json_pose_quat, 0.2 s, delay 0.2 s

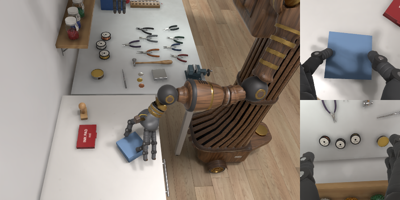R 700 -235 1115, 0 0 -100, 0 100 0, 126, tips 0 -75 145, 23 74 147, 0 74 147, -23 74 147. L 642 480 924, 53 34 -78, 54 -84 0, 62, tips 0 41 145, 23 -100 132, 0 -38 147, -23 -103 129. Camera 667 1009 1782, -9 -65 -75, -100 6 7
{"right": {"position": [0.700, -0.235, 1.115], "rotation": [0.000, 0.001, -1.000, 0.000], "gripper": 0.126, "thumb": [0.000, -0.075, 0.145], "index": [0.023, 0.074, 0.147], "middle": [0.000, 0.074, 0.147], "ring": [-0.023, 0.074, 0.147]}, "left": {"position": [0.642, 0.480, 0.924], "rotation": [0.093, -0.904, -0.266, -0.322], "gripper": 0.062, "thumb": [0.000, 0.041, 0.145], "index": [0.023, -0.100, 0.132], "middle": [0.000, -0.038, 0.147], "ring": [-0.023, -0.103, 0.129]}}

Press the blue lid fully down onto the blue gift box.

{"right": {"position": [0.699, -0.235, 1.114]}, "left": {"position": [0.640, 0.481, 0.924], "rotation": [0.094, -0.904, -0.267, -0.322], "index": [0.023, -0.103, 0.129]}}
